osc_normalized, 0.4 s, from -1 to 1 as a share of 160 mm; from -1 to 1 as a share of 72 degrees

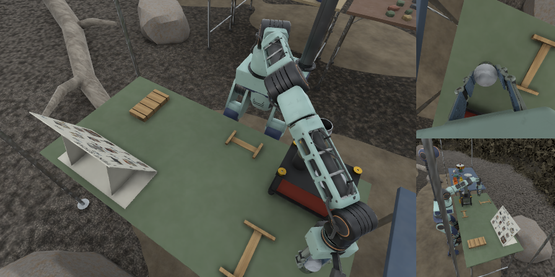R 594 441 99, 10 8 -99, 59 -81 -1, 55. Base. Camera 860 247 866, -50 -33 -80, -54 84 0

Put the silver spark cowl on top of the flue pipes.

[-0.324, -0.183, 0.581, 0.001, 0.003, 0.026, 0.34, 0.000, 0.000, 0.000]
